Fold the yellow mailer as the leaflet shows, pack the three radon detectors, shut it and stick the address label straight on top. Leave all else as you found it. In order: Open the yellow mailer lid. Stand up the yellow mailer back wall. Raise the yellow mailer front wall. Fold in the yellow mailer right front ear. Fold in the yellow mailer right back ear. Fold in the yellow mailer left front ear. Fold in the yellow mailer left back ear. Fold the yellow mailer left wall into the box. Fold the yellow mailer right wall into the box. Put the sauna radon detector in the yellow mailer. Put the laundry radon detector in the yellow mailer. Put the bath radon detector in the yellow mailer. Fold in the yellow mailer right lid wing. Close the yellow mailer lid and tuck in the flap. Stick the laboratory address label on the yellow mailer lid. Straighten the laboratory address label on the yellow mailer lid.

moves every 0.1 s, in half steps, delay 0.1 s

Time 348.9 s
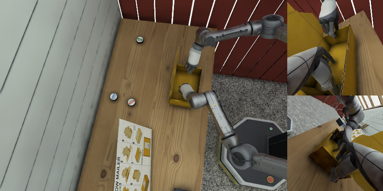C570 R545829411468595499479492403008t517532622i519565622m507548570r489545563e647766438 L540841372498600503539504408056t510502629i516407634m507453580r489456571e596788273

R505454504508506494500t499494500i499506501m500500507r500499505 Lt499504500i501500501
R517456514502514492500t499497500i499502500m500500506r500499505
R526462523496522492500t499495500i499505500m500500504r500499504 Lt500500501
R535472530490528491500t500498500i500502500e543472529
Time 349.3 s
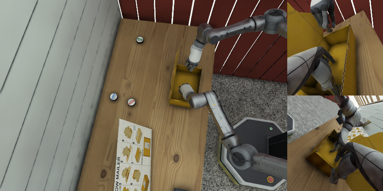C570 R547818412472596505472497404015t516528622i518571623m507547578r489544569e651760443 L540841372499600503539503408056t510503629i517407634m507453580r489456571e596787273

R537476535485532489500t499495500i499505500m500500502 Li500500501
R538476538485532489500t500498500i500502500 Li500500501
R539478536484532491500t499495500i499505500 Lt500501500
R539478536484532491500t500498500i500502500
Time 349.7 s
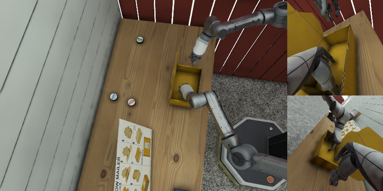C570 R555813420480598502451492413021t515524622i517576623m507547580r489543571e662754448 L540841371499600503539503408056t510502630i517407635m507453580r489456571e596788273

R539478536485532489500t499495500i499505500
R536478537485532489500t500499500i500502500 L501530492t500498501
R535480534487530489500t499496502i499504501 Lt500500501
R531484529488526492500i499503501 Lt500498501
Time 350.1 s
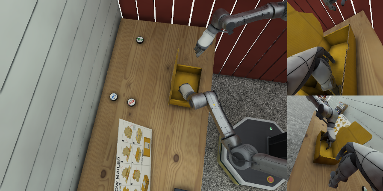C570 R564808427487599494431487429027t515520622i517580623m507547580r489543571e672748452 L540841371499600503539503408056t510502630i517407635m507453580r489456571e596787273

R519490519493518496500t500498501i500503501 Lt500499500
R506498506497508497500 Lt500498500
Lt500498500i499500500
hold
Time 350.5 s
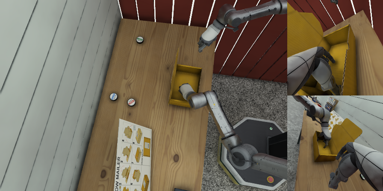C570 R567805430489599491424486437031t514518624i516583625m507547580r489543571e676746453 L540841371499600503539503408055t510501630i517406635m507453580r489456571e596787273

Lt500498500
Lt500497501
L500528494
Lt501496501
hold
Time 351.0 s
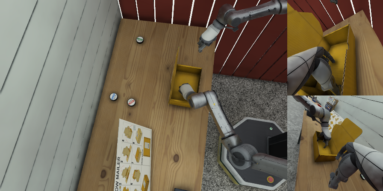C570 R567806430489599491424486437031t514518624i517584625m507547580r489543571e676746453 L540841371499600502538502408055t510500631i516406634m507453580r489456571e596787274

Lt501496500
hold
Lt501496500
Ri500501501 L500528494t501495500i500502501
Rt499496504i499506506
Rt497487509i499516510
Rt496478509i500522508 Lt501495500
Rt496478505i501517504
